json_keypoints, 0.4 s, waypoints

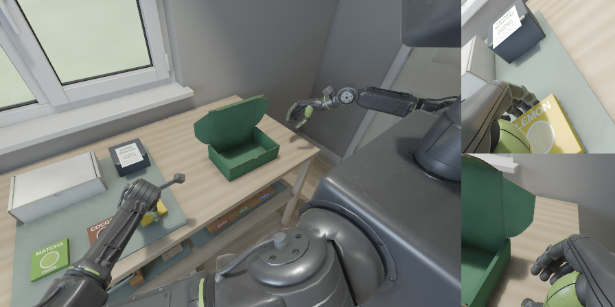R 466 -337 916, 10 49 -86, 99 -10 6, 31, tips 15 24 124, 21 70 125, 4 70 125, -13 70 122, -27 72 109. L 492 294 812, 0 0 -100, -100 -3 0, 79, tips 15 -1 125, 21 -94 125, 4 -95 125, -12 -94 121, -28 -90 109. Base. Camera 30 326 1425, 58 -45 -68, -59 -80 2
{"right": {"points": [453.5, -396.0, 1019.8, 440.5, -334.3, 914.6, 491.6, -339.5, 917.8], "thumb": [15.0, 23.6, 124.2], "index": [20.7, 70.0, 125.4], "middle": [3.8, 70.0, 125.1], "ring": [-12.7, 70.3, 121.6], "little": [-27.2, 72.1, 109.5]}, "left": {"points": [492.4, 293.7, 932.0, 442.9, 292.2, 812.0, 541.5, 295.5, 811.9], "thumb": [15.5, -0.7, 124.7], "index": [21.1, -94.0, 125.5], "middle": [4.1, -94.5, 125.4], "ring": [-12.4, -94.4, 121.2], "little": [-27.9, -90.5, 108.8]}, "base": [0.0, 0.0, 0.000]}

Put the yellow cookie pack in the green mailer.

{"right": {"points": [453.0, -395.7, 1020.4, 440.0, -334.0, 915.1, 491.2, -339.2, 918.3], "thumb": [14.9, 23.7, 124.2], "middle": [3.7, 70.2, 125.1], "ring": [-12.4, 70.9, 121.5], "little": [-28.0, 71.4, 109.2]}, "left": {"points": [491.4, 234.9, 989.1, 449.6, 235.0, 869.1, 533.2, 235.3, 869.1], "thumb": [15.5, -12.5, 125.6], "index": [20.9, -86.7, 126.1], "middle": [4.1, -90.9, 125.7], "ring": [-12.4, -90.4, 122.2], "little": [-28.0, -90.4, 109.1]}}
